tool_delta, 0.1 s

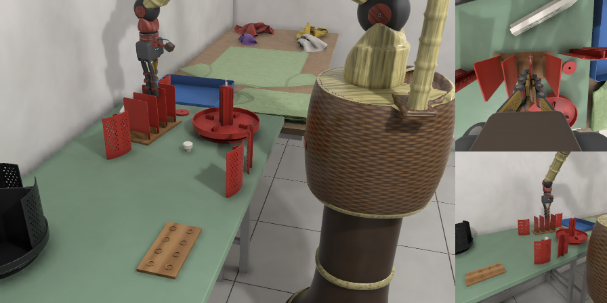R -251 556 1527, 1 100 3, 43 -3 90, 2. Base. Camera 699, 0 46 89, 100 -1 0

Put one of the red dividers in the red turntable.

R494502465501499501498 B500500500
